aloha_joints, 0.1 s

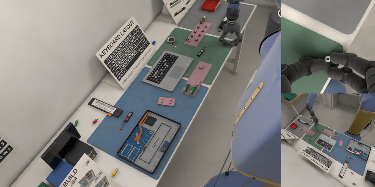R joints 87 102 -124 92 -57 0 -112, 279 -884 5, -7 3 -100, -98 -19 7, 3, tips 0 -15 159, 15 12 160, -15 9 160. Torso joints 817. Base. Camera 207 581 1239, 33 -55 -77, -92 -35 -14
[1.515, 1.788, -2.164, 1.608, -0.997, -0.003, -1.950, 0.02, 0.000, -0.015, 0.159, 0.015, 0.012, 0.160, -0.015, 0.009, 0.160, 0.817, 0.000, 0.000, 0.000]

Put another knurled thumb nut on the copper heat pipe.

[1.515, 1.789, -2.162, 1.608, -0.998, -0.003, -1.951, 0.00, 0.000, -0.011, 0.157, 0.015, 0.010, 0.159, -0.015, 0.009, 0.159, 0.817, 0.000, 0.000, 0.000]
